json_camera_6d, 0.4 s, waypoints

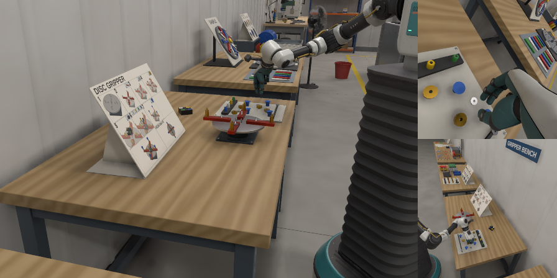R 242 -228 1752, 6 95 32, -22 -30 93, 15, tips 15 32 124, 23 62 125, 6 62 125, -10 40 66, -21 39 60. Base. Camera 1327, 1 -93 -36
{"arm": {"position": [0.242, -0.228, 1.752], "rotation": [-0.973, 0.122, -0.195, -0.223, -0.298, 0.928], "gripper": 0.015, "thumb": [0.015, 0.032, 0.124], "index": [0.023, 0.062, 0.125], "middle": [0.006, 0.062, 0.125], "ring": [-0.010, 0.040, 0.066], "little": [-0.021, 0.039, 0.060]}, "base": [0.000, 0.000, 0.000]}

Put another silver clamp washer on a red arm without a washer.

{"arm": {"position": [0.245, -0.204, 1.786], "rotation": [-0.991, 0.044, -0.126, -0.134, -0.362, 0.923], "gripper": 0.014, "thumb": [0.015, 0.032, 0.124], "index": [0.023, 0.061, 0.125], "middle": [0.006, 0.061, 0.125], "ring": [-0.010, 0.040, 0.066], "little": [-0.021, 0.039, 0.059]}, "base": [0.000, 0.000, 0.000]}
